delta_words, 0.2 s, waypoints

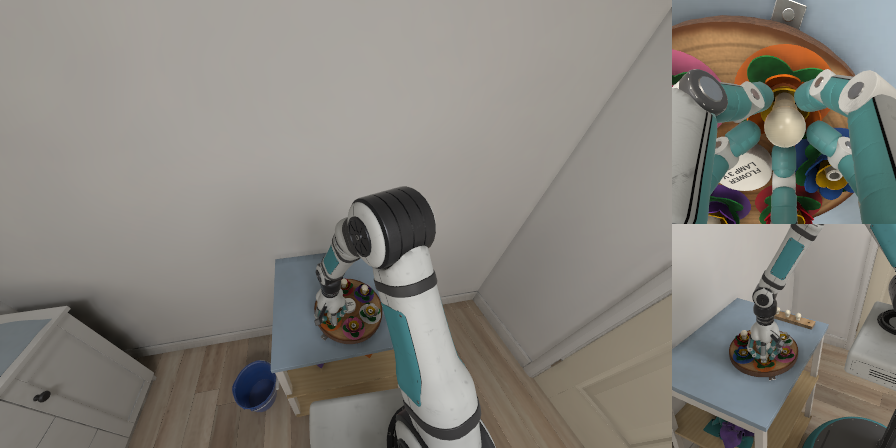R -18 801 442, 0 100 0, -24 0 97, 34, tips 0 -25 147, 24 -8 146, 15 20 146, -15 20 146, -24 -8 146. Base. Camera 873, 0 63 77, 100 0 0

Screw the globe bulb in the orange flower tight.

R right 1 ccw 26 open 1t500500500i500500500m500500500r500500500l500500500
